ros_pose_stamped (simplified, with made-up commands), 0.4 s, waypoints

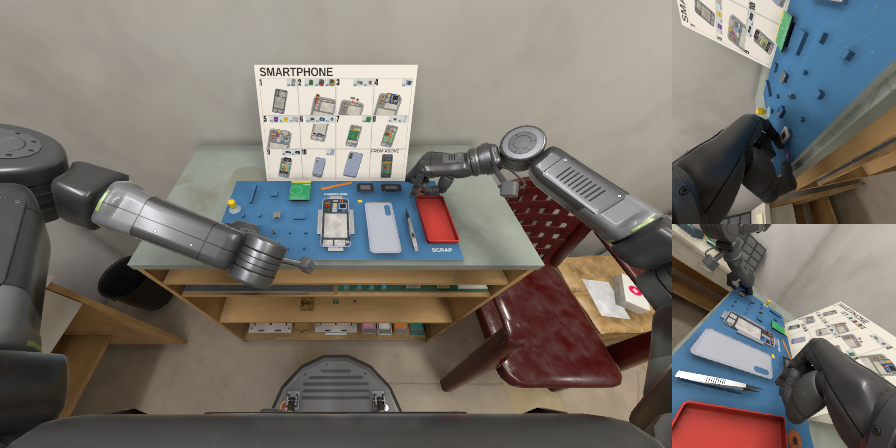R 505 -195 76, 9 33 -94, 25 91 34, 0, tips 21 45 80, 17 47 124, 6 44 75, -10 40 66, -23 39 60. L 370 229 11, -1 57 -82, -99 -11 -6, 10, tips 17 -29 106, 18 -65 108, 6 -43 74, -10 -40 66, -22 -39 59. Base. Head 0 50. Camera 89 -1 495, 61 0 -79, 0 -100 0
right_pose: {position: {x: 0.5052, y: -0.1949, z: 0.0756}, orientation: {x: 0.132, y: 0.976, z: 0.171, w: 0.023}}
right_gripper: {position: 0.0000}
right_thumb: {thumb_x: 0.0206, thumb_y: 0.0445, thumb_z: 0.0801}
right_index: {index_x: 0.0174, index_y: 0.0468, index_z: 0.1242}
right_middle: {middle_x: 0.0058, middle_y: 0.0438, middle_z: 0.0745}
right_ring: {ring_x: -0.0102, ring_y: 0.0403, ring_z: 0.0658}
right_little: {little_x: -0.0225, little_y: 0.0388, little_z: 0.0600}
left_pose: {position: {x: 0.3697, y: 0.2292, z: 0.0108}, orientation: {x: -0.716, y: 0.630, z: 0.203, w: 0.222}}
left_gripper: {position: 0.0098}
left_thumb: {thumb_x: 0.0173, thumb_y: -0.0293, thumb_z: 0.1061}
left_index: {index_x: 0.0175, index_y: -0.0648, index_z: 0.1080}
left_middle: {middle_x: 0.0065, middle_y: -0.0435, middle_z: 0.0743}
left_ring: {ring_x: -0.0096, ring_y: -0.0403, ring_z: 0.0663}
left_little: {little_x: -0.0216, little_y: -0.0389, little_z: 0.0592}
base: {forward: 0.0000, left: 0.0000, turn_left: 0.000}
head: {pan: -0.002, tilt: 0.874}

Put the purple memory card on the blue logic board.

right_pose: {position: {x: 0.5048, y: -0.1958, z: 0.0759}, orientation: {x: 0.127, y: 0.977, z: 0.170, w: 0.024}}
right_thumb: {thumb_x: 0.0205, thumb_y: 0.0447, thumb_z: 0.0801}
right_index: {index_x: 0.0171, index_y: 0.0472, index_z: 0.1245}
right_middle: {middle_x: 0.0058, middle_y: 0.0431, middle_z: 0.0750}
right_ring: {ring_x: -0.0102, ring_y: 0.0404, ring_z: 0.0657}
right_little: {little_x: -0.0224, little_y: 0.0383, little_z: 0.0601}
left_pose: {position: {x: 0.3697, y: 0.2292, z: 0.0088}, orientation: {x: -0.716, y: 0.630, z: 0.202, w: 0.221}}
left_gripper: {position: 0.0045}
left_thumb: {thumb_x: 0.0179, thumb_y: -0.0336, thumb_z: 0.1066}
left_index: {index_x: 0.0185, index_y: -0.0598, index_z: 0.1080}
left_middle: {middle_x: 0.0065, middle_y: -0.0437, middle_z: 0.0741}
left_ring: {ring_x: -0.0096, ring_y: -0.0403, ring_z: 0.0664}
left_little: {little_x: -0.0214, little_y: -0.0389, little_z: 0.0593}
base: {forward: 0.0003, left: -0.0004, turn_left: 0.000}
head: {pan: -0.004, tilt: 0.872}
